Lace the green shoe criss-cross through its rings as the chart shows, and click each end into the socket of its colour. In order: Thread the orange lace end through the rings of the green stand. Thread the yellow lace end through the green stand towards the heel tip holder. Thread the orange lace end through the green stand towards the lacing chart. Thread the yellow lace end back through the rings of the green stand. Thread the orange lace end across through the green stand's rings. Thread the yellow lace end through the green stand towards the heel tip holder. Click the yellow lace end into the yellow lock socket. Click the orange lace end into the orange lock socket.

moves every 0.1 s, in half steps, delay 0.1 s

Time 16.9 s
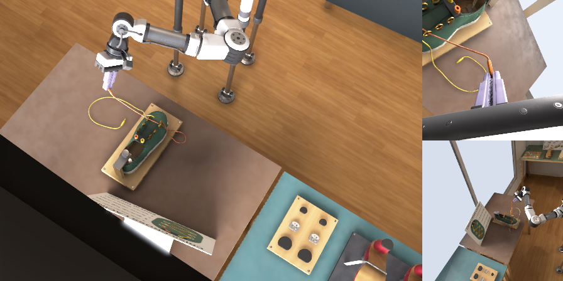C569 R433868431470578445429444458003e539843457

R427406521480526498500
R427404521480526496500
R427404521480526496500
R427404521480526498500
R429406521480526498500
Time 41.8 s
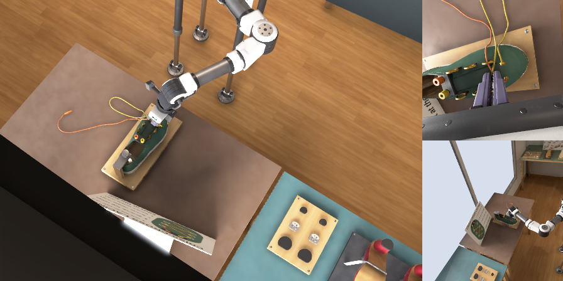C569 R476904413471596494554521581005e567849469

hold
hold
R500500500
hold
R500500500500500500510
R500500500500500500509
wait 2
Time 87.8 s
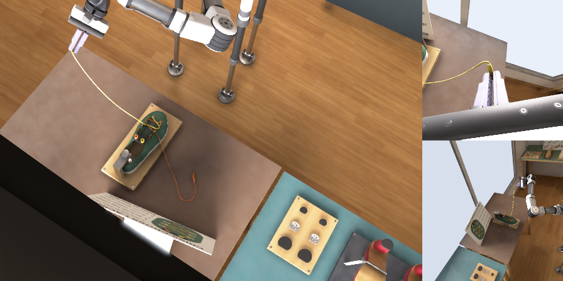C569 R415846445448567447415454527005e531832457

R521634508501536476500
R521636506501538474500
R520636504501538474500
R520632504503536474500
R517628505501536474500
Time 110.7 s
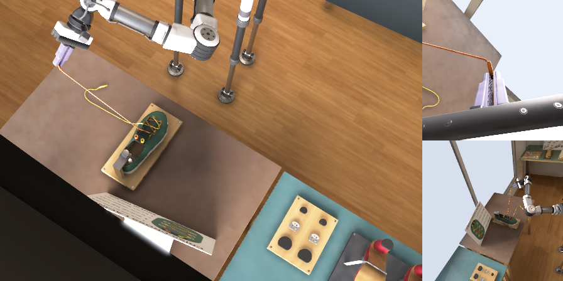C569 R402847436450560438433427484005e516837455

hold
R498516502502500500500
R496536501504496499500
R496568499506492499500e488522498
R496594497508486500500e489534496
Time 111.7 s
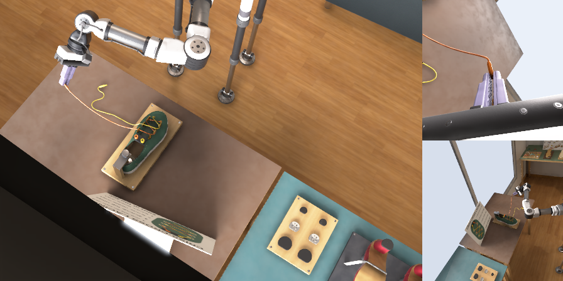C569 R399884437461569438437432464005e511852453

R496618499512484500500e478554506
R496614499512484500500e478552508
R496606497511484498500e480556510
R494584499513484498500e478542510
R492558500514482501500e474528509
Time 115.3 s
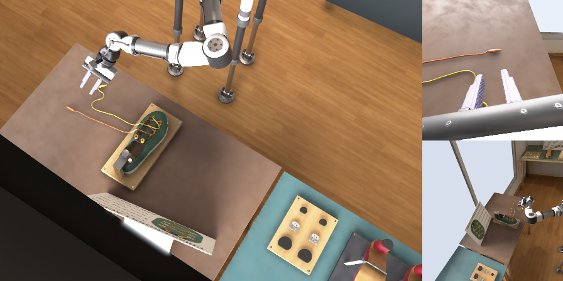C569 R413913449445570454419471551030e529850454

R528498522479554484500e536440515
R528500522479556484500e529432518
R524504521481552484500
R523510517484542487500e518468512
R516524511489528492500e516510503
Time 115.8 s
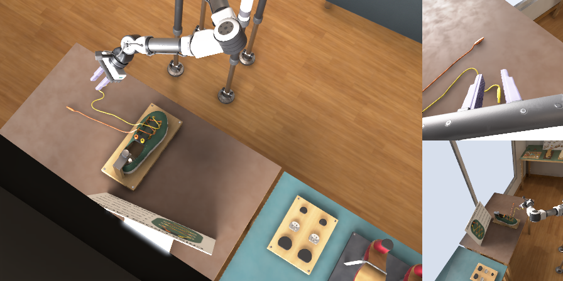C569 R421914456436571471456496590030e539832459

R509534506495516495500e511528496
R502530502e503526494
R500520502498502500500e499518496
R500512500e498510498
R500504500e498502500
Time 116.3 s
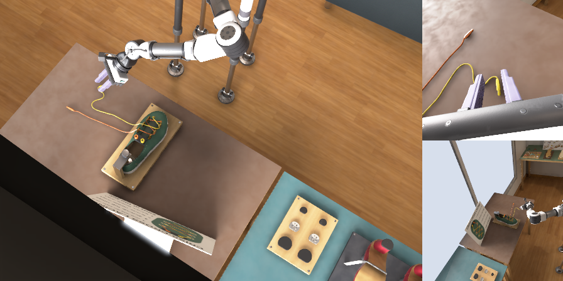C569 R422921457435572474463500593030e540837458

hold
hold
R500500500500500498484
R500504502500504498500
R497506504500506498500
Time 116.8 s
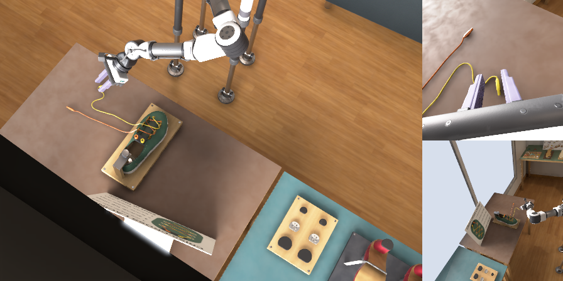C569 R422921457436572474463500593030e539837458

R497508504502508498500
R497510506502508498500
R497510504500506498500
R498508502
R500506500500502500500
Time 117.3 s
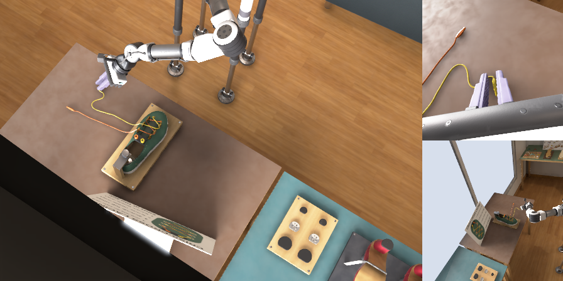C569 R421923458435573479469500595014e537836458

R500508498
R498508498
R500500500
hold
hold
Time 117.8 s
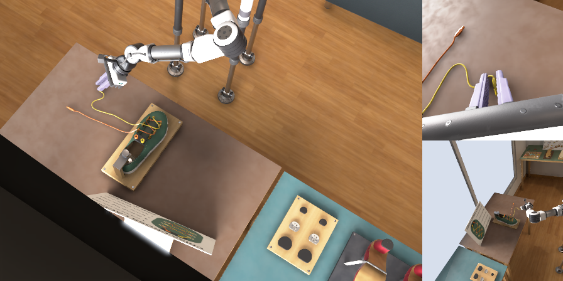C569 R421924458435573480470500595014e538836458

hold
hold
hold
hold
R498500500500500500486
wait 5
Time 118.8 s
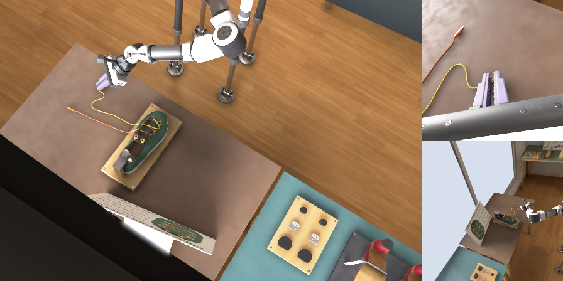C569 R421924458435573480470500595006e538836457

hold
hold
R504490501
R508478500
R518460491496506499500
R528448479492514500500e540448524
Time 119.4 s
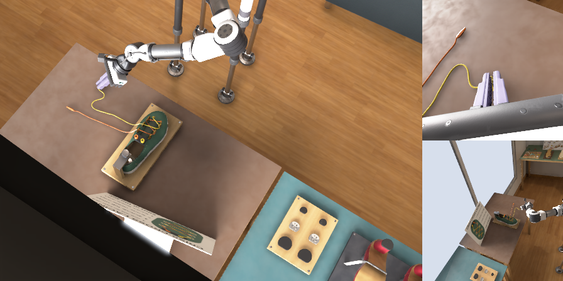C569 R422921458435573480470500595005e539831459

R542442459485528501500e550436536
R549446446481538502500e532408547
R537462456485530503500e503412539
R517476473489518504500e489442524
R512488480492510500500e502482511
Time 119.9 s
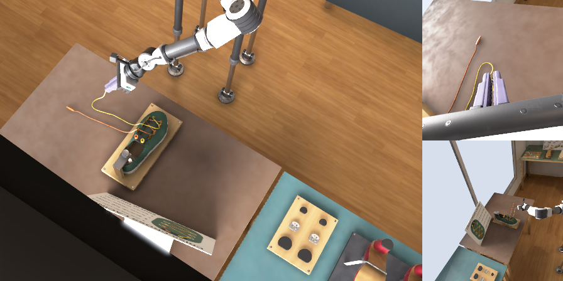C569 R432908448429570487494513599005e545811469

R514490482494508501500e524512503
R513490484496510501500e537530499
R513490486496510501500e539536499
R512492488496510501500e539542499
R512492488494510499500e541546500
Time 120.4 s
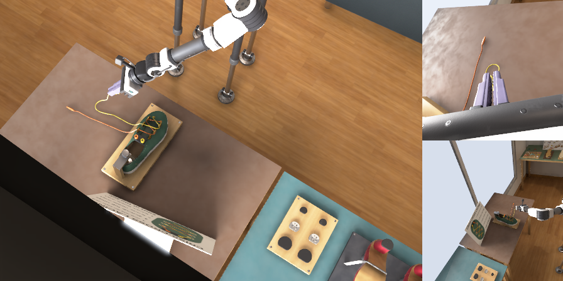C569 R435905443427568490503517598005e554818469

R512492488494510499500e538548501
R513492486496510501500e536546503
R516490483496512501500e538556503
R531478463487524502500
R552462441479540502500
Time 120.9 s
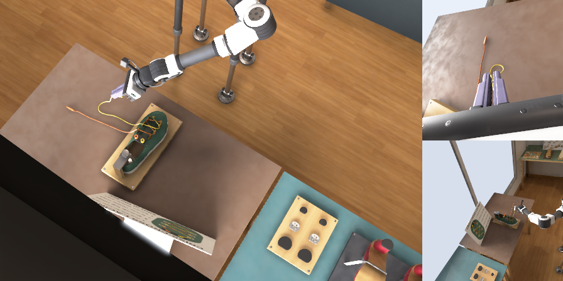C569 R439902439426567495514523596005e566835470

R566454431477546504500
R567456429477546504500
R566470433481538502500
R563486437487524502500
R556502442492512500500
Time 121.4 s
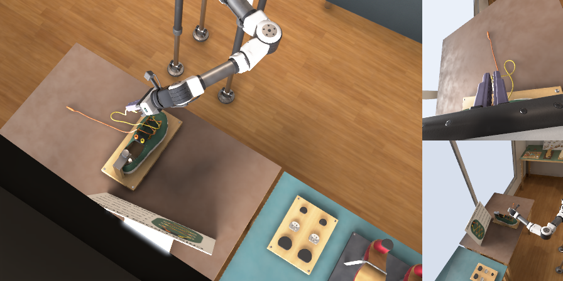C569 R455892422424564509545541579005e571855472

R546514450
R532520459
R519522467
R508518477
R501510486
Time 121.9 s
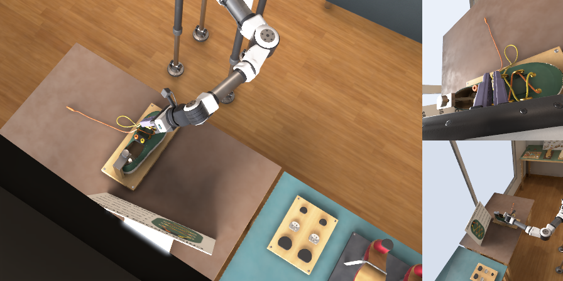C569 R466896408424564511549544575005e569860471

R499504494
R500502498
hold
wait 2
R498502498
R495504495500500498500
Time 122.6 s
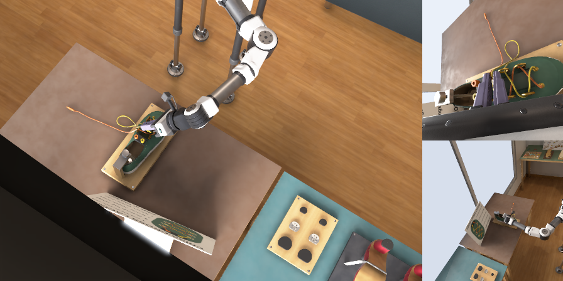C569 R466897407424564511548544575005e568861470

R493504493
R494504491
R496504489
R496504489
R498502491
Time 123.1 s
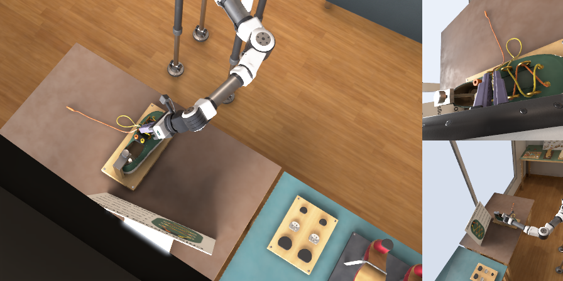C569 R465898404425565511549544576005e566861469

R503500494e500494500
R507500495e498494498
R509500494e500498500
R509500496
R509500496498500498500
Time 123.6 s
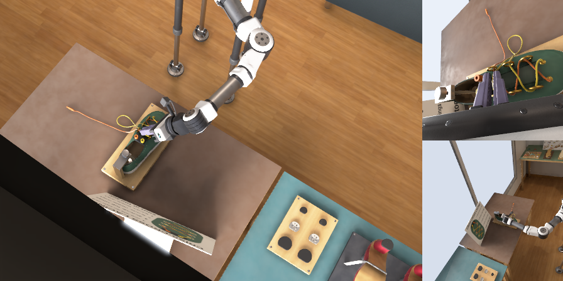C569 R466898403425565511549544576005e566860468

R507500493495496493500
R507502493489490484500
R507502493486486479500
R507500493487488481500
R507500495492494488500
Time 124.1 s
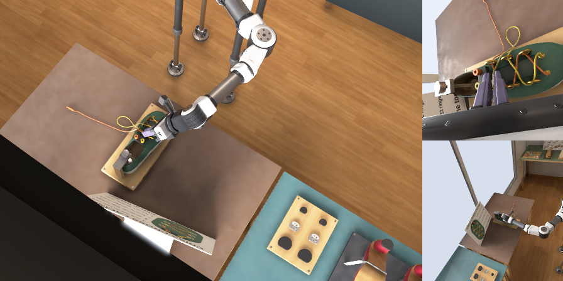C569 R468899401433574500549544576005e567852469

R500500502502502502500
hold
hold
hold
hold
hold
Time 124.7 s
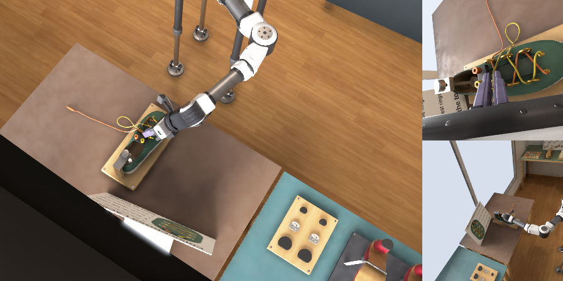C569 R468899401433574500549544575005e567853469

R500500500500500500510
R498500500500500500508
hold
hold
R502496500
R505488505
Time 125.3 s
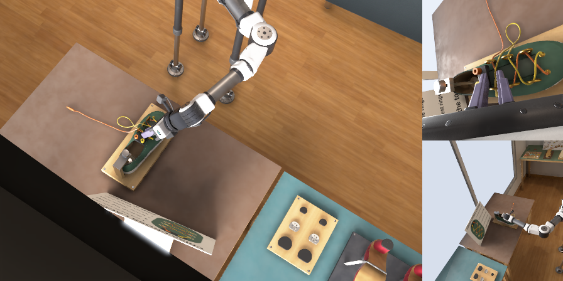C569 R468899401433574500549544575013e567852469

R507480507498498498500
R513480505492492488500
R521486496485484475500
R525496488477476461500
R524504482472472456500
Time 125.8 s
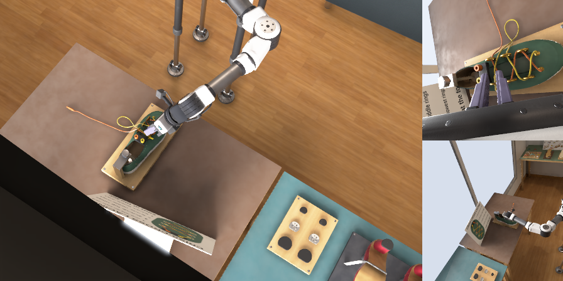C569 R471895402441580491548544576013e570844471

R519506483477476463500
R516504489483484472500e474450499
R509500496490492486500
R502500498
hold
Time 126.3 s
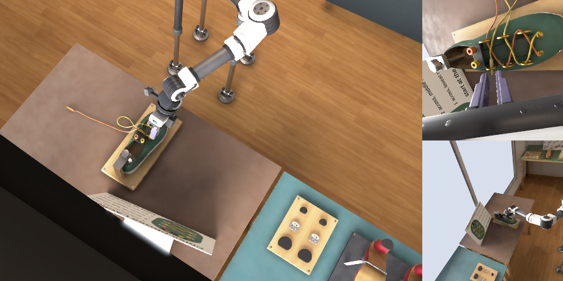C569 R476896398470590467547544576013e564825472

hold
R497510495500500498503
R496520491
R494524491500502500500
R496522491500502500486
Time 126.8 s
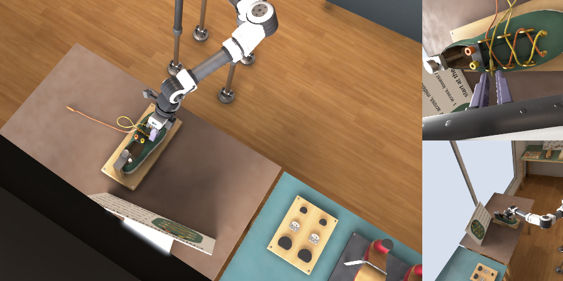C569 R475900397471590467548544576013e562827470

R497512495
hold
R500500500
hold
hold
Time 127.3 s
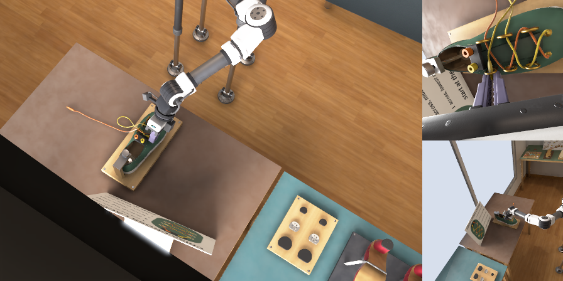C569 R474902396471590467548543576005e562828470

hold
R507500497
R514498492
R525494485500498500500
R539486477498496502500
R551466467493488505500
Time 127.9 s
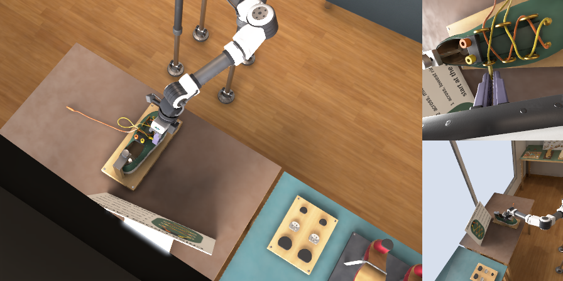C569 R480900393471589466547544577005e564828471

R558444462490480510500
R565428459487474514500
R568420456487470516500
R570414454484470517500e535494531
R570412454484468517500e535502531
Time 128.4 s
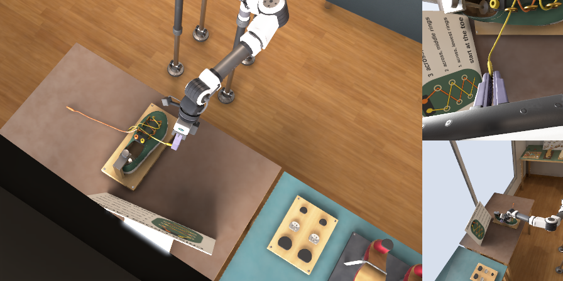C569 R497881381470581449521558579005e573824480

R572414455484468517500
R568414456485468515500
R566416456485468515500e517502516
R564418455484468517500e515510509
R566422456484468517500
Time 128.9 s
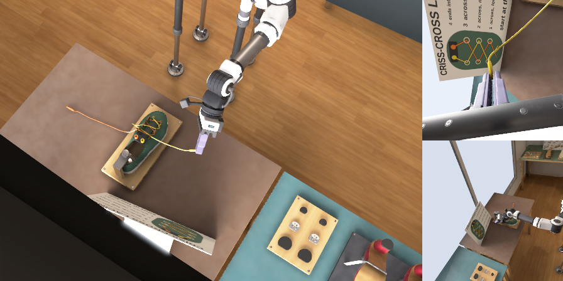C569 R516858368477568431487569572005e579823485

R559424460487472516500
R542442471490480510500
R524466482493488505500e500502500
R510486492496494501500e501508496
hold
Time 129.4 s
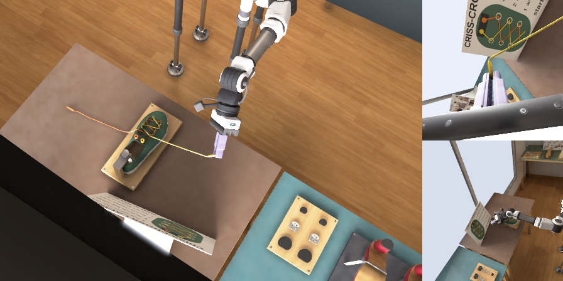C569 R526845361484560422470572562005e579822486

hold
R502516498500504498500
R503538496501510496500
R505574493500518490500
R506602491499526484500
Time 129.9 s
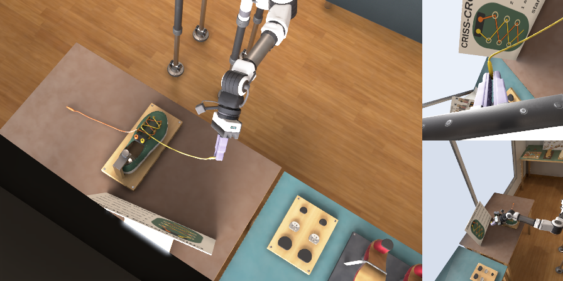C569 R526853361481561423478573564005e580827485

R506616489499530482500
R506620489500530480500
R504622489500530480500
R504622489499530482500
R504624489500532480500
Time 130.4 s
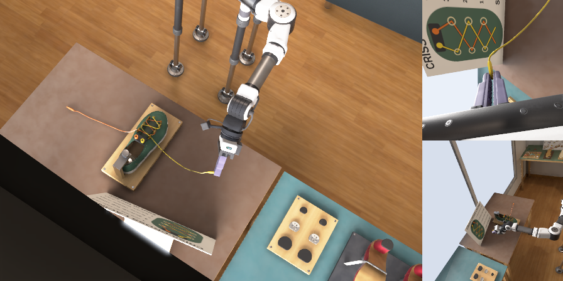C569 R527886358470565430510575565005e582846482

R504624489498532479500
R502618488498532479500
R503604486498534477500
R501578482499540473500
R501554476499544471500
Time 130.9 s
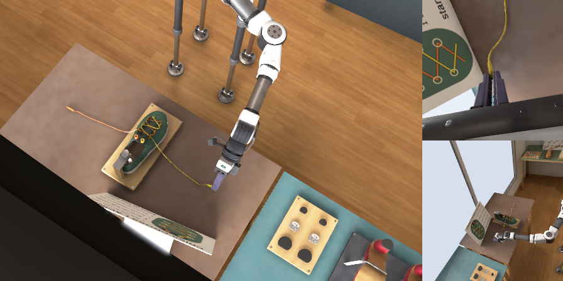C569 R528915354462571440546571554005e575864476

R499534473500546469500
R497524475500544469500
R498514481498534477500
R498508489499522485513
hold
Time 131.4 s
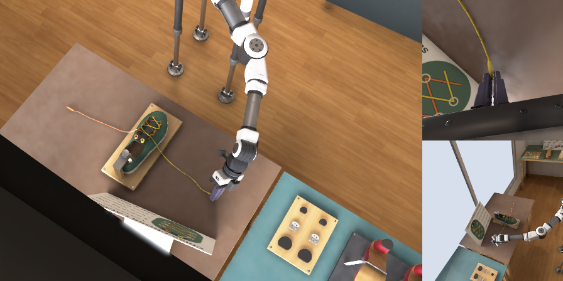C569 R527922348460579453575558532005e560866466

R500500498
hold
hold
hold
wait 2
R500490500
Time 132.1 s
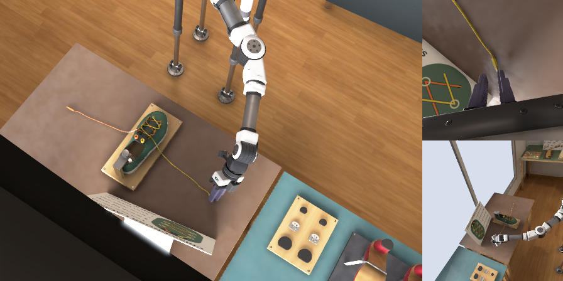C569 R527922348460579453576557532018e559866465

R500476500500500498500
R500460500498498489500
R500452502494494478500
R499454504490488466500
R499462506487484453512
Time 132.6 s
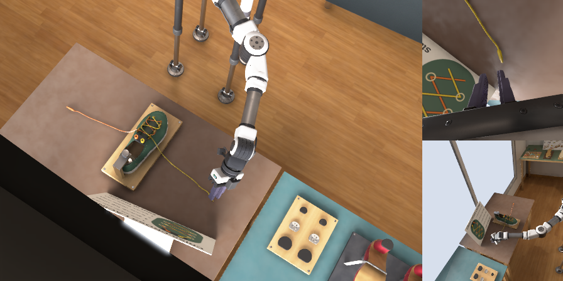C569 R527913348471582450581549533018e563856467

R496480509484482444500
R494498511485480442500
R494516511486480446500
R494528511487482453500
R497536507490488468500
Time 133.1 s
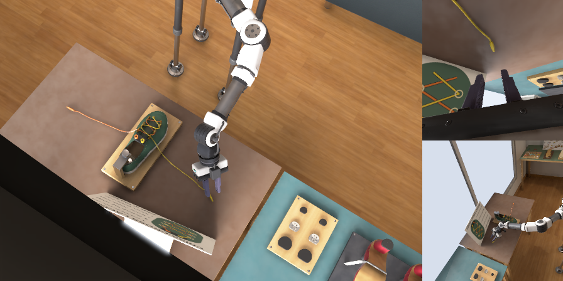C569 R527912351522575438590510543030e555841463

R497538504496494481500
R500534502500496492500
R500524502
R502512500
R500504500
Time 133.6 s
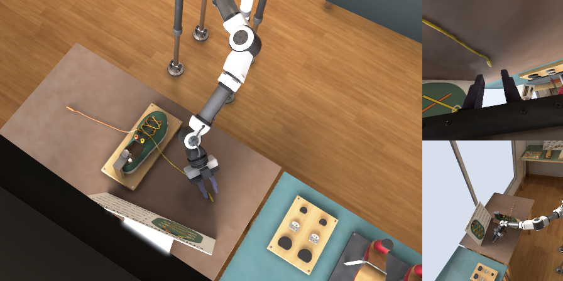C569 R526920352534570437588500547030e551845461

hold
hold
R500500500500500500486
R498504500
R498510500
R498512498
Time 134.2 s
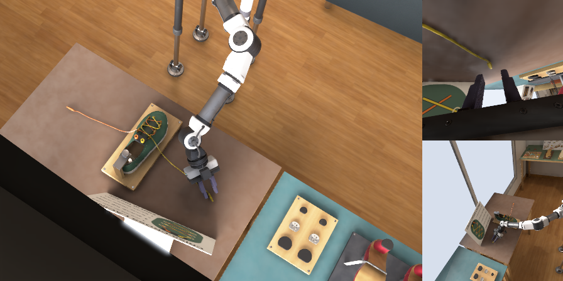C569 R526922352534570437588500547019e551846461

R498510498
R500508500
R500506500
R500506500
R500508500
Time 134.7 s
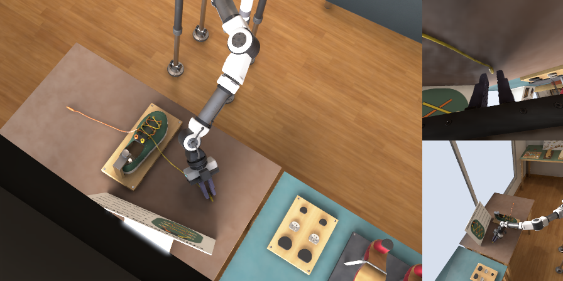C569 R526924352534570437588500547016e550847460

R500508500
R500506500
R500506500
R502508500
R502510500
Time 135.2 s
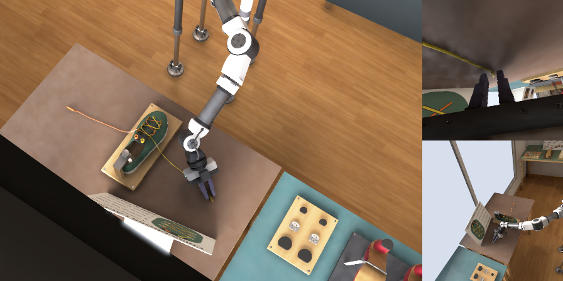C569 R526926352534570437588500547016e550848460

R500508500
R500500500
hold
hold
hold
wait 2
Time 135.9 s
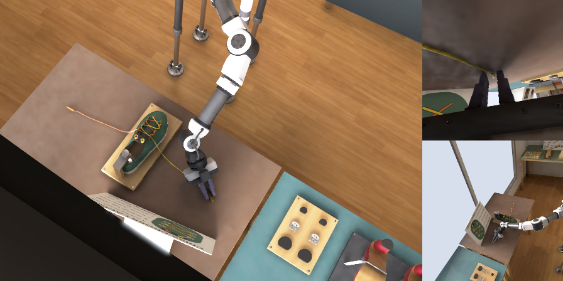C569 R526926352534570437588500547016e550848460

hold
hold
hold
R502500498
R503500494498500500484
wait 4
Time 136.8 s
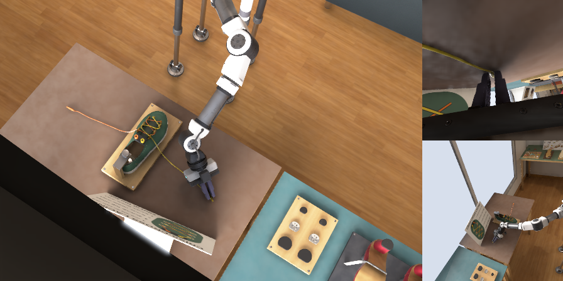C569 R526926351534569436588500547006e550849460

hold
R500498500
R500490500
R500480502
R495464505501496506500
R488450508502490513500
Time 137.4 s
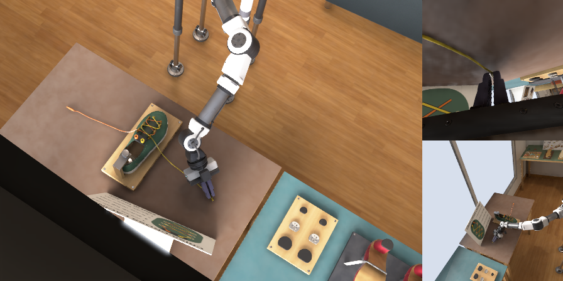C569 R526923352534569437588500548006e550847460

R479448516503480525500
R469452525503470535500
R462452529504464544500
R459452531505462548500
R461452531505462550500
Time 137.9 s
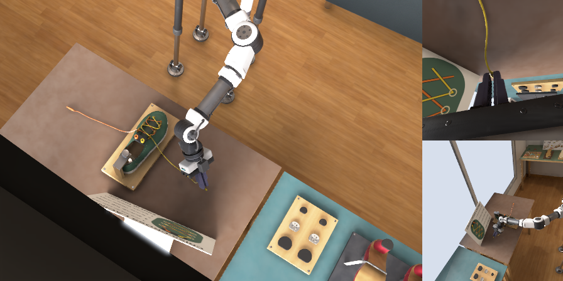C569 R517908358524582448566525571006e553840462

R461454531505462550500
R461454531505460550500
R461454531507460550500
R461456531505462548500
R461460531505462548500
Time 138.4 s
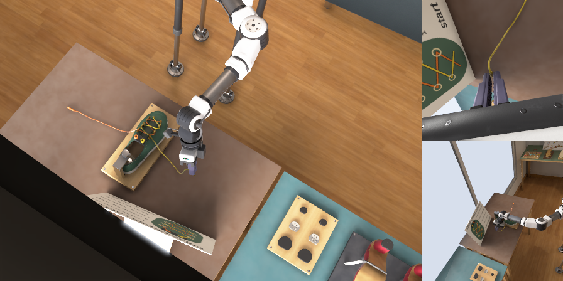C569 R507894367502590457519542589006e559837466

R461468531505462548500
R457478532505462548500
R455490534505462548500
R453496534505462550500
R450498535505462550500
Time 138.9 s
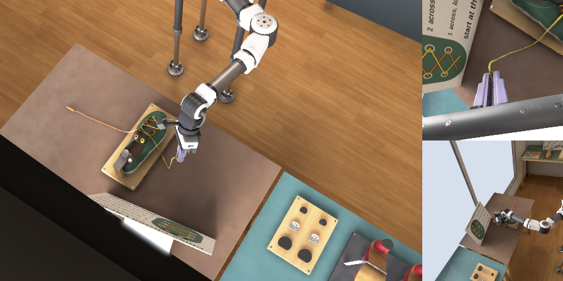C569 R496889375480588458472536589006e566839469

R452498536505462548500
R452500536505460548500
R452502536505462548500e529540520
R453502534504468542500e523542517
R455506532502476531500
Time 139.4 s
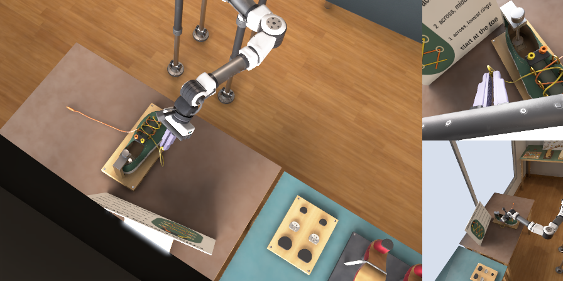C569 R483888385459577451431509572006e574848475

R454510528501486518500
R457516524500494508500
R466514516502498502500
R480508510
hold
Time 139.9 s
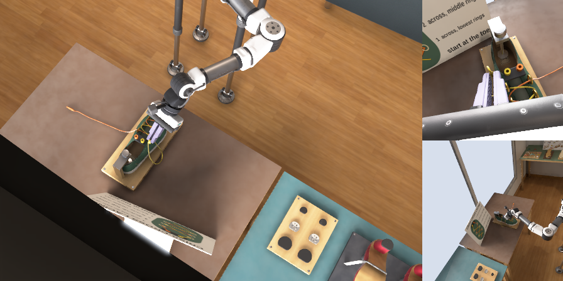C569 R472891392455572447424500565006e574853474

hold
hold
R500500500
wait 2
R493500503
R489500506
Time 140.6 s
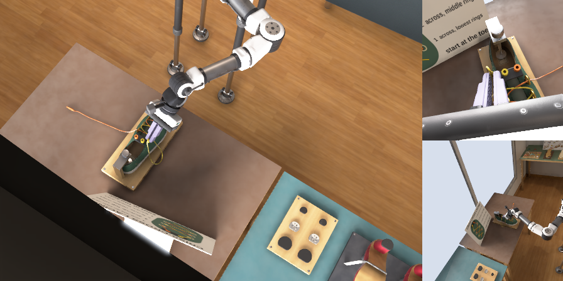C569 R472891392455572447424500565006e573853474

R482498509
R478498510
R480498508
R485502505
hold
